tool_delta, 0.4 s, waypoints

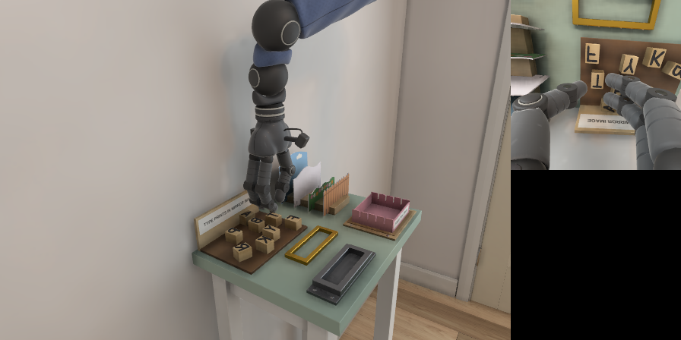R 21 345 721, 0 100 -1, -62 -1 -78, 24, tips 0 -24 177, 15 23 178, -15 23 178. Camera 409, -2 36 93, 100 5 0

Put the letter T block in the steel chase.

R500499515500500500501t500499500i500500500m500500500
